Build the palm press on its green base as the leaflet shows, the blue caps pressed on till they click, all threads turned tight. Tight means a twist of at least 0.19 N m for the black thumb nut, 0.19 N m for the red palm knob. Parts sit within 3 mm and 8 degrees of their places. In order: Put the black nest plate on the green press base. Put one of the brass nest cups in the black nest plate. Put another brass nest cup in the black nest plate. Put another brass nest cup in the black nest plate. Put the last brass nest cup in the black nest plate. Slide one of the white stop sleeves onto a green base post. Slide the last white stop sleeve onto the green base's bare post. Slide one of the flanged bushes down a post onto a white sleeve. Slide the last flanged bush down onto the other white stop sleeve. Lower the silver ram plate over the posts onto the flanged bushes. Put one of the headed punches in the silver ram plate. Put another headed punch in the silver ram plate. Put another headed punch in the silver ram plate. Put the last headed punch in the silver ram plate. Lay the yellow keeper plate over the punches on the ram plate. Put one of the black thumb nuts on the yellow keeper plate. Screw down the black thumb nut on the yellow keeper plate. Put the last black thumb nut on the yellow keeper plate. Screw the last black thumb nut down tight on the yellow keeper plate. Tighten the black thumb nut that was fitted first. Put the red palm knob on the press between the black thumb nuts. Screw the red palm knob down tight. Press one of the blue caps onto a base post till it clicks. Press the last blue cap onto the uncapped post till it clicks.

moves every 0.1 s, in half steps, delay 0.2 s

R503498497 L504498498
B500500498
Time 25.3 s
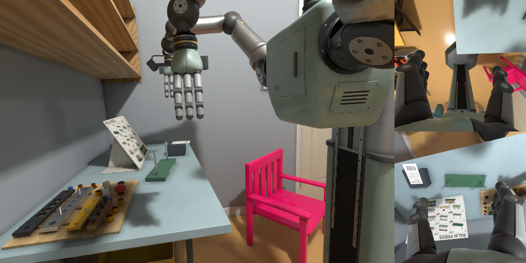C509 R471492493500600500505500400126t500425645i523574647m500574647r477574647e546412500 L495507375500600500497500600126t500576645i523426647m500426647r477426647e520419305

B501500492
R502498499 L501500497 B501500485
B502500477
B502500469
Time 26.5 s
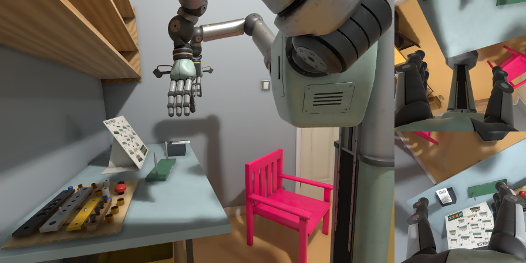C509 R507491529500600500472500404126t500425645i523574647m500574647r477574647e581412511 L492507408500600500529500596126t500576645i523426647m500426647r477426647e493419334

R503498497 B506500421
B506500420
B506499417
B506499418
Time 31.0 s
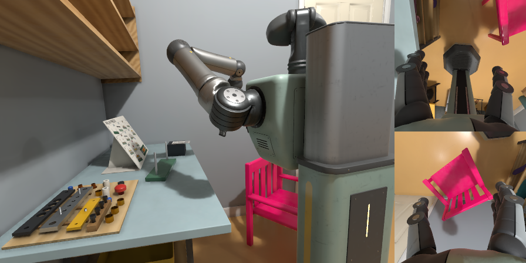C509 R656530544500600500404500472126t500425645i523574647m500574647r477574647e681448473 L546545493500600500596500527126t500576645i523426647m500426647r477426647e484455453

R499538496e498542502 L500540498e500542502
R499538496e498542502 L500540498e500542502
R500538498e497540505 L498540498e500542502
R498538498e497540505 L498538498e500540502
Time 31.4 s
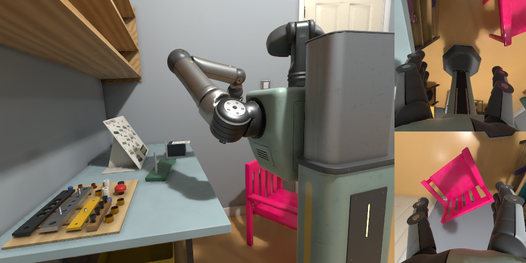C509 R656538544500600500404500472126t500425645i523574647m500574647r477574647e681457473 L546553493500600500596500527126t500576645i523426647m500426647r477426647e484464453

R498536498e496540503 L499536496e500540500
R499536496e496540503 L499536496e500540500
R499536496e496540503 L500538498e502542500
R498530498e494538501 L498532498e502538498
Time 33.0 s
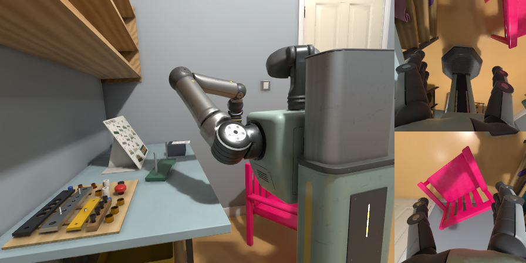C509 R656551544500600500404500472126t500425645i523574647m500574647r477574647e681472473 L546567493500600500596500527126t500576645i523426647m500426647r477426647e485479452

E634472
E650469
E658468
E656468
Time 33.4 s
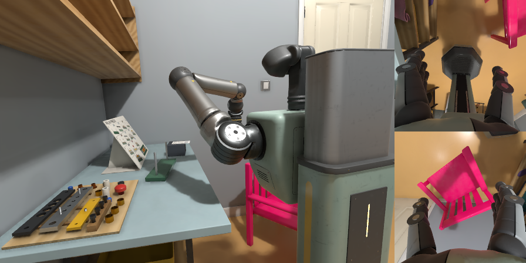C509 R656552544500600500404500472126t500425645i523574647m500574647r477574647e681472473 L546567493500600500596500527126t500576645i523426647m500426647r477426647e485479452

E647470
E628474
E603479
R499498498 E571485
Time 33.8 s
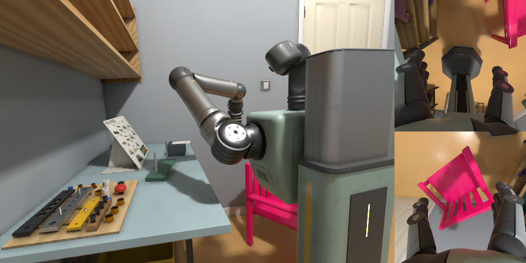C509 R656552544500600500404500472126t500425645i523574647m500574647r477574647e681472473 L546567493500600500596500527126t500576645i523426647m500426647r477426647e485479452

hold
hold
hold
hold
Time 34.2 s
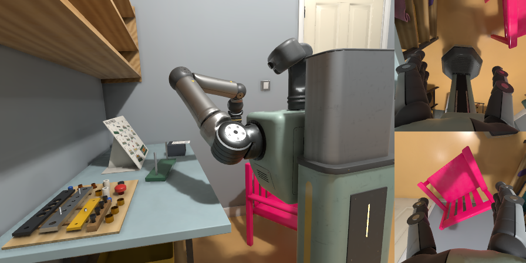C509 R656552544500600500404500472126t500425645i523574647m500574647r477574647e681472473 L546567493500600500596500527126t500576645i523426647m500426647r477426647e485479452

hold
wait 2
L489482486503502493500t500497500i500503500m500503500r500503500
L478464474503506487500t500494500i500506500m500506500r500506500
L468450464506508480500t500491500i500509500m500509500r500509500
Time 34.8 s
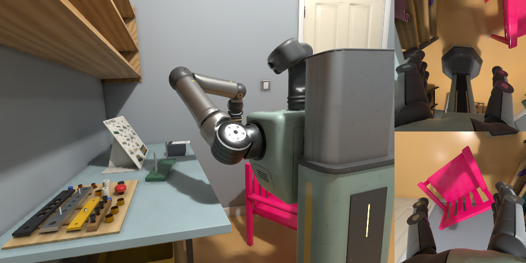C509 R656552544499600500404499472126t500425645i523574647m500574647r477574647e681472473 L546565492502600501597498526126t500575645i523427647m500427647r477427647e482479450

L464438457507510476500t500489500i500510500m500510500r500510500
L460426447508512472500t500490500i500511500m500511500r500511500
L459418441510516469500t500492500i500511500m500511500r500511500
L460414437514516468500t500494500i500511500m500511500r500511500
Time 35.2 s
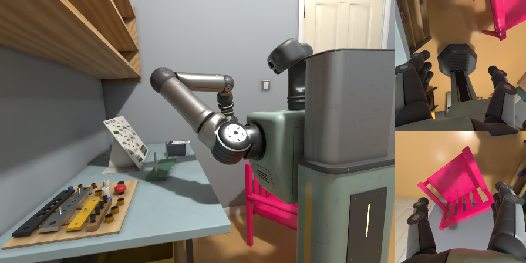C509 R656551544500600500404500472126t500425645i523574647m500574647r477574647e681472473 L539552483519598506596480518108t500564645i523439647m500439647r477439647e464482433

L461416435514516470500t500494500i500511500m500511500r500511500e433550388
L465416430516518472500t500494500i500511500m500511500r500511500e446554391
L470416429519518473500t500493500i500511500m500511500r500511500
L474416426519518475500t500492499i500511500m500511500r500511500
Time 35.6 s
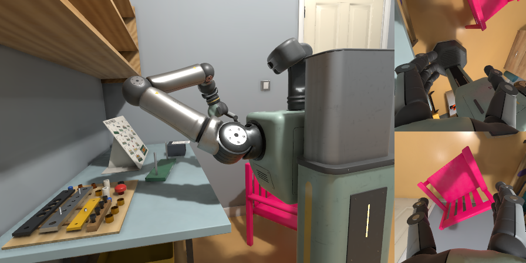C509 R656551544500600500404500472126t500425645i523574647m500574647r477574647e681472473 L530534469541590513591458503088t500557646i523452647m500452647r477452647e448493407

L475418423522520477500t500491499i500512500m500512500r500512500
L481422422524520479500t500490500i500505500m500505500r500505500
L485424419524518480500t500490500i500505500m500505500r500505500
L490426414527520482500t500490500i500503500m500503500r500503500
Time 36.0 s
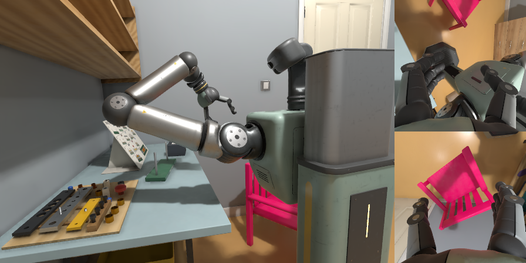C509 R656551544500600500404500472126t500425645i523574647m500574647r477574647e681472473 L525516453559578521581444482067t500549645i523464647m500464647r477464647e442508390

L496430413530520485500t500490500e493554467
L500432412530518487500t500498500
L502436412530518489500t500490499i500507499m500507499r500507499
L507442410534520495500t500498500i500501500m500501500r500501500
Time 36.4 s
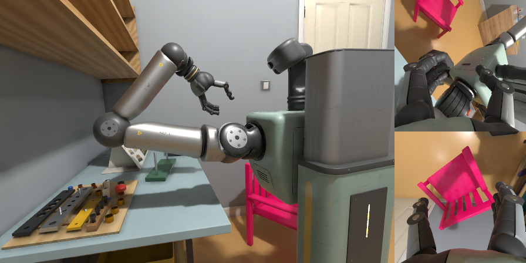C509 R656551544500600500404500472126t500425645i523574647m500574647r477574647e680472473 L524501435570565528570442459055t500539645i523466647m500466647r477466647e440520380

L511448410534518497500i500501500m500501500r500501500
L513454407535518499500t500499500i500498500m500498500r500498500
L515460407535518501500i500498500m500498500r500498500
L518466410534518505500
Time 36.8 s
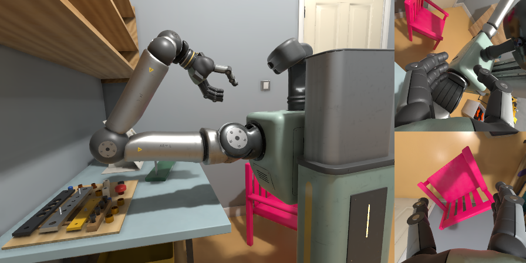C509 R656551544500600500404500472126t500425645i523574647m500574647r477574647e680472473 L526490415576555535563455436050t500536645i523468647m500468647r477468647e441529374

L518472412532518507500
L518478414533518509500e505512487
L518482414533516509500
L519488416531516512500
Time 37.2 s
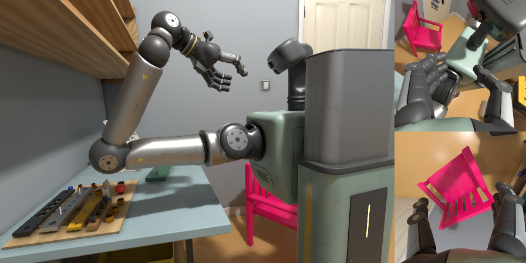C509 R656551544500600500404500472126t500425645i523574647m500574647r477574647e680472473 L530484396577550539556477420050t500535645i523467647m500467647r477467647e442533370

L519494416530518516500
L517498419530520518500
L516504421528520518500
L514510421527520521500
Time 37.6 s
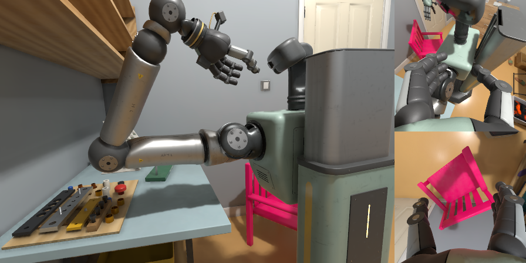C509 R656551544500600500404500472126t500425645i523574647m500574647r477574647e680472473 L533484378576549543547503412050t500535645i523467647m500467647r477467647e442530371

L512516424525520521500
L509522427525520523500
L505526429523522524500
L500530433520522524500
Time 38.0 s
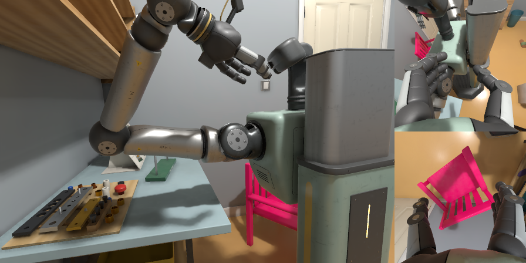C509 R656551544500600500404500472126t500425645i523574647m500574647r477574647e680472473 L534488362574551543533529410050t500535645i523467647m500467647r477467647e442517376

L493536436520522524500
L485540438518524527500
L479546441518526527500
L472550447516526525500
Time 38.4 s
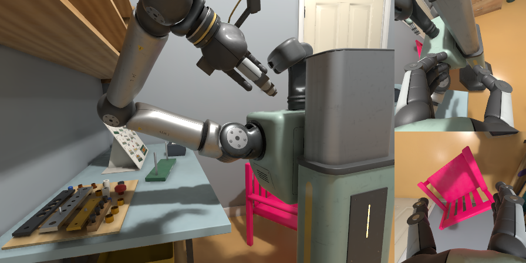C509 R656551544500600500404500472126t500425645i523574647m500574647r477574647e680472473 L532496348571558540511547413050t500535645i523467647m500467647r477467647e446498387

L462554449514528526500
L454556457512528526500
L445560463511528524500
L436564469509530525500
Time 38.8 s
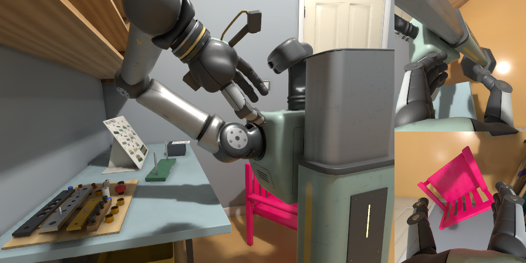C509 R656551544500600500404500472126t500425645i523574647m500574647r477574647e680472473 L524509337567566534484557419050t500535645i523467647m500467647r477467647e457480397

L425566475507530525500
L417564485507530523500
L414560492504528520500
L407560497502526520500
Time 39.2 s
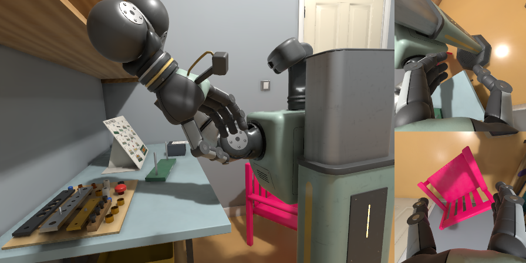C509 R656551544500600500404500472126t500425645i523574647m500574647r477574647e680472473 L507523332562575524458557430050t500535645i523467647m500467647r477467647e468469403

L407556504502526518500
L404552510502524518500
L403548517501522516500
L402542521499522516500
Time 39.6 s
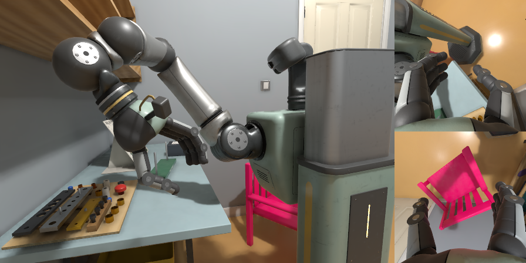C509 R656551544500600500404500472126t500425645i523574647m500574647r477574647e680472473 L487535334556582513438552441050t500535645i523467647m500467647r477467647e474464405

L403540523499520515500
L402536529499518515500
L400534532501518514500
L401530535501516514500
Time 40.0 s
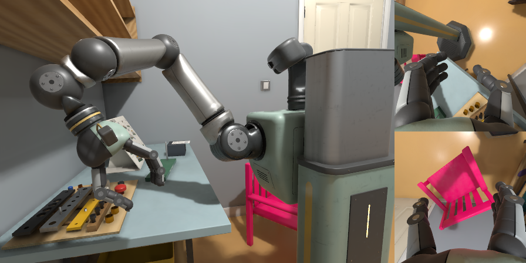C509 R656551544500600500404500472126t500425645i523574647m500574647r477574647e680472473 L465544339549587504425545452050t500535645i523467647m500467647r477467647e477462405

L402526539499516515500
L406522540499514515500
L405520545501512514500
L404516547501512514500
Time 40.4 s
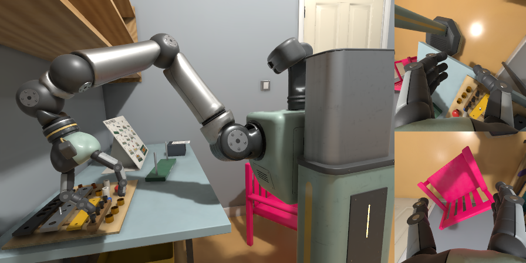C509 R656551544500600500404500472126t500425645i523574647m500574647r477574647e680472473 L443550348540591498415537462050t500535645i523467647m500467647r477467647e476463404

L405514551501512516500
L407510555501512516500
L409508554501510516500
L408506558502510518500
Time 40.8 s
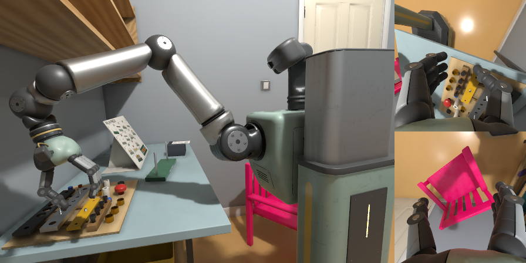C509 R656551544500600500404500472126t500425645i523574647m500574647r477574647e680472473 L422553360531595496409528470050t500535645i523467647m500467647r477467647e473465401

L411502560504510518500
L415498561504508518500
L415496563504508520500
L423494561504506520500
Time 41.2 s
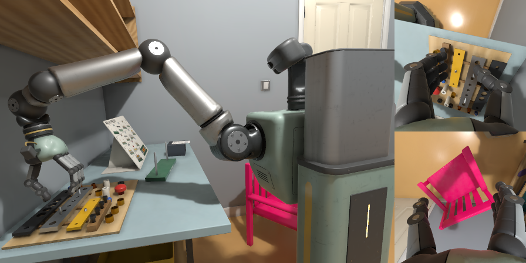C509 R656551544500600500404500472126t500425645i523574647m500574647r477574647e681472473 L401554374518598496404517477050t500535645i523467647m500467647r477467647e469468400

L429492558504506518500
L441494549505504515500
L452494541505504513500
L464492532503502512500
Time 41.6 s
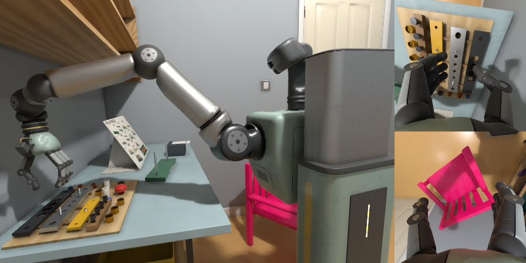C509 R656551544500600500404500472126t500425645i523574647m500574647r477574647e681472473 L385553387506600498402506481050t500535645i523467647m500467647r477467647e465471400

L476492523502502510500
L488494513
hold
L502498500
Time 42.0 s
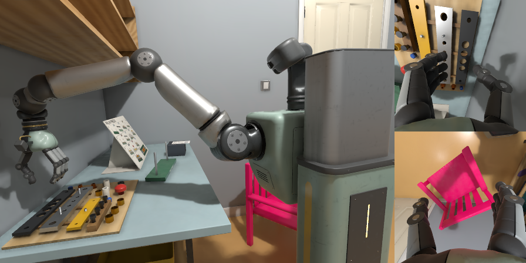C509 R656551544500600500404500472126t500425645i523574647m500574647r477574647e681472473 L379552392500600500401500483050t500535645i523467647m500467647r477467647e464473401

hold
hold
hold
L503496497
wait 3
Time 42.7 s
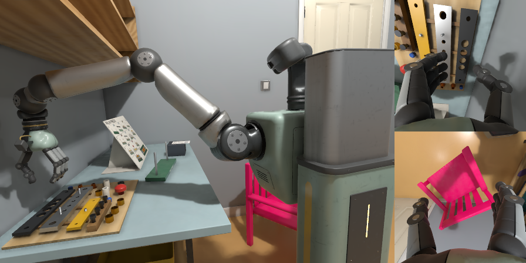C509 R656551544500600500404500472126t500425645i523574647m500574647r477574647e681472473 L379552392500600500401500483050t500535645i523467647m500467647r477467647e464473401

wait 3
L498512502
L495528507
L490542512502502500500
L488548513
L490544510500502500500
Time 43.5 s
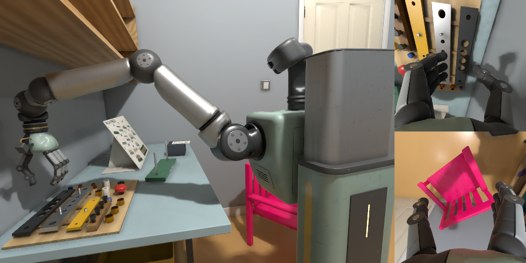C509 R656551544500600500404500472126t500425645i523574647m500574647r477574647e681472473 L378556394500600500401500483050t500535645i523467647m500467647r477467647e461475402

L494534509
L495522507
L499512504500502502500
L500506500
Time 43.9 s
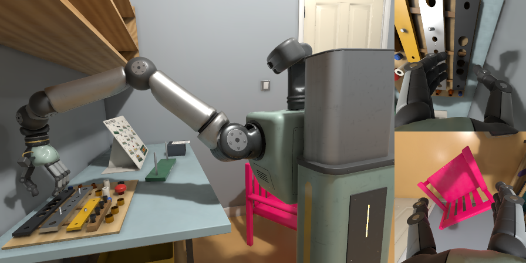C509 R656551544500600500404500472126t500425645i523574647m500574647r477574647e681472473 L376565396500600500401500485050t500535645i523467647m500467647r477467647e458479404

hold
hold
hold
hold
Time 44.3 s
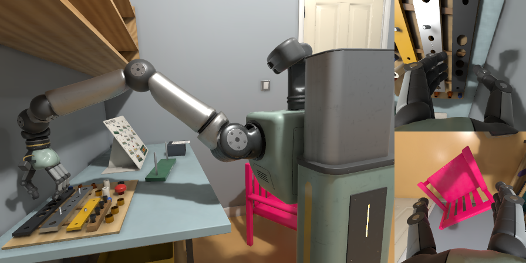C509 R656551544500600500404500472126t500425645i523574647m500574647r477574647e681472473 L375567397500600500401500485050t500535645i523467647m500467647r477467647e458479404

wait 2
L502508500
L500520500
L500530500
L500534498
L498530498
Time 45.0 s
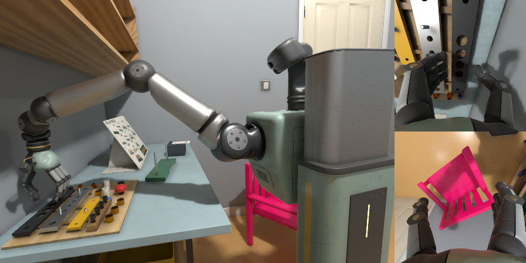C509 R656551544500600500404500472126t500425645i523574647m500574647r477574647e681472473 L375571397500600500401500485050t500535645i523467647m500467647r477467647e456481405

L498524498
L496516499
L495510497
hold
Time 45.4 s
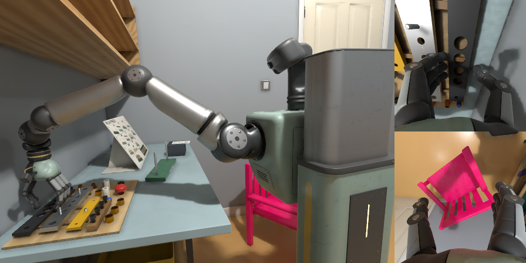C509 R656551544500600500404500472126t500425645i523574647m500574647r477574647e681472473 L374577397500600500401500485050t500535645i523467647m500467647r477467647e454484405

hold
L502498500
hold
Lt500498500i500502500m500502500r500502500
Lt500495500i500505500m500505500r500505500
hold
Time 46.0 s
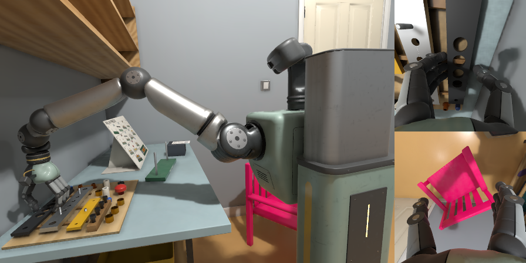C509 R656551544500600500404500472126t500425645i523574647m500574647r477574647e681472473 L373578397500600500401500485050t500535645i523467647m500467647r477467647e454485405

Lt500495500i500505500m500505500r500505500
Lt500497500i500501500m500501500r500501500
Lt500491498i500505499m500504499r500505499
Lt500483495i500508498m500508498r500508498
Lt500481494i500510498m500510498r500510498
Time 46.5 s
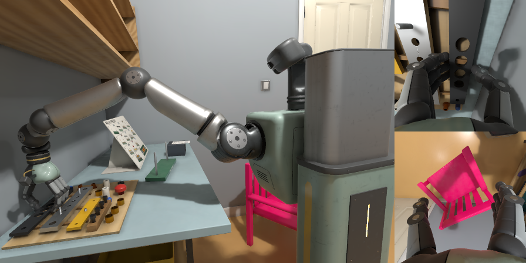C509 R656551544500600500404500472126t500425645i523574647m500574647r477574647e681472473 L373578397500600500401500485041t500530645i523472647m500471647r477472647e454485405

Li500510498m500510498r500510498
Lt500485496
Lt500486496i500509498m500509498r500509498
Lm500508498
Lt500491498i500506499m500505499r500506499
L502496500t500490498m500506499
L507484503t500489498i500507499r500507499
L512470508t500487497m500507499
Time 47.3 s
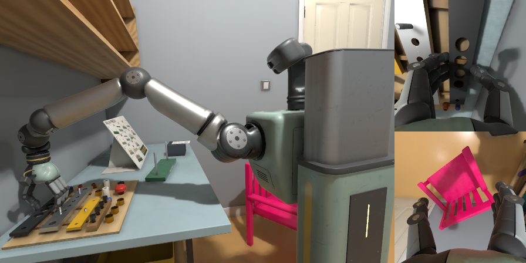C509 R656551544500600500404500472126t500425645i523574647m500574647r477574647e681472473 L373578397500600500401500485039t500529645i523472647m500472646r477472647e454485405

L527458519500502500500t500489497i500506499m500506499r500506499
L542450532t500491498i500505499m500505499r500505499
L555446546500504500500t500490498i500506499
L567446555r500506499
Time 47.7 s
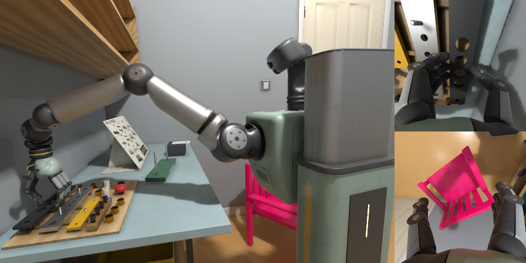C509 R656551544500600500404500472126t500425645i523574647m500574647r477574647e681472473 L377572400500600500401500486039t500529645i523472647m500472647r477472647e459478408

L575450564500506500500t500489497
L580454567
L580460567502504498500t500490497
L577462565502506498500
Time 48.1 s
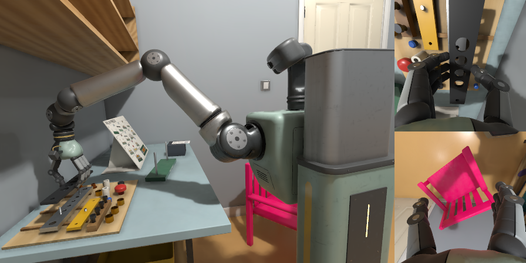C509 R656551544500600500404500472126t500425645i523574647m500574647r477574647e681472473 L392561413499600500401499490040t500530645i523472647m500472647r477472647e474466419

L580466567500506500500
L582468568500506500500
L583472570502506498500
L582474568502506498500
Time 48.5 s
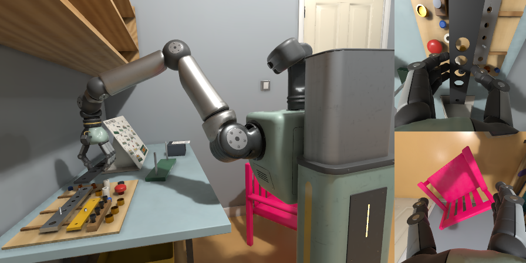C509 R656551544500600500404500472126t500425645i523574647m500574647r477574647e681472473 L409554428499600500400499493040t500529645i523472647m500472647r477472647e492459427

L580476569500506500500
L580478569500506500500e572492523
L583480570502506498500e568500532
L582484568502506498500t500489498e564504531
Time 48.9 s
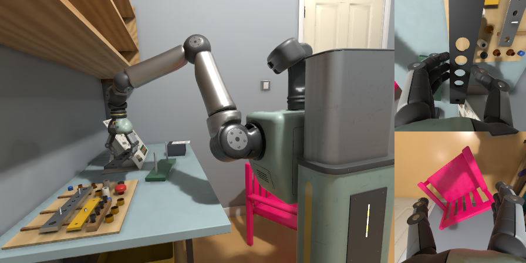C509 R656551544500600500404500472126t500425645i523574647m500574647r477574647e681472473 L427548443499600500400499498040t500529645i523472647m500472647r477472647e509456432

L580486569500506498500i500506498r500506498
L577490565500506498500
L570494559502504500500
L560498551502504500500
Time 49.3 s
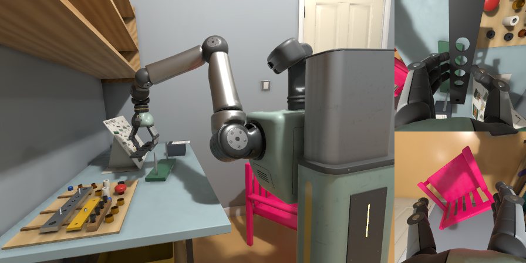C509 R656552544500600500404500472126t500425645i523574647m500574647r477574647e681472473 L445545459499600499400499503040t500530645i523472647m500472647r477472647e523457436

L548502541
L537506531502502498500
L527508521502502498500
L515506513
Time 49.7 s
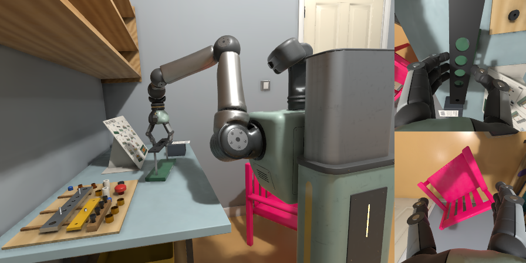C509 R656552544500600500404500472126t500425645i523574647m500574647r477574647e681472473 L458546469499600500400499505040t500530645i523472646m500472647r477472646e531457437

L507502505
L502500500
hold
hold
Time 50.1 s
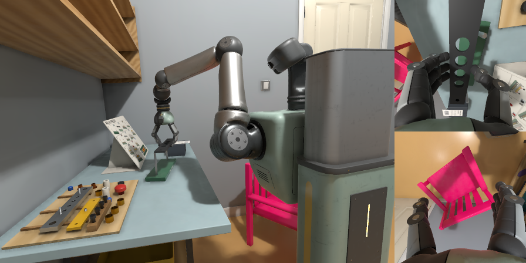C509 R656552544500600500404500472126t500425645i523574647m500574647r477574647e681472473 L461547472500600500400500506040t500530645i523472646m500472647r477472646e532457437

hold
hold
L495500497
hold
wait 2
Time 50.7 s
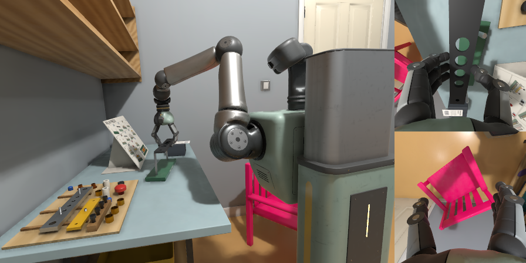C509 R656552544500600500404500472126t500425645i523574647m500574647r477574647e681472473 L461547472500600500400500506040t500530645i523472646m500472647r477472646e531457437

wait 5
L491498508
L484500520500502500500
L478502531e475514528
L475500536
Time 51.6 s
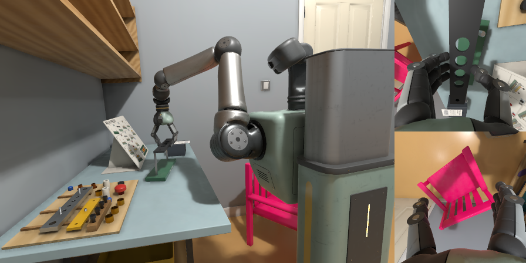C509 R656551544500600500404500472126t500425645i523574647m500574647r477574647e681472473 L459547474500600500400500506040t500530645i523472646m500472647r477472646e529458438

L475500534
L479500527500502502500
L484502520
L489504517
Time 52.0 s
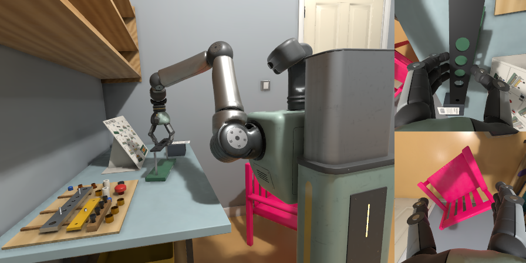C509 R656551544500600500404500472126t500425645i523574647m500574647r477574647e681472473 L454548482500600500400500507040t500530645i523472646m500472647r477472646e523460443

L492506512
L493506508
hold
hold
